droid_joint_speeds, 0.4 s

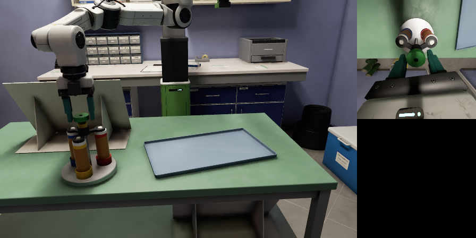R joints 55 94 -115 45 -69 75 157, 890 -336 197, 0 0 -100, -16 99 0, 54. Torso joints 539. Base. Camera 1651 -84 470, -93 5 -36, 7 100 -2

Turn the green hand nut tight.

[0.01, -0.02, 0.04, -0.01, -0.04, 0.02, -0.74, 0.43, 0.000, 0.000, 0.000, 0.000]
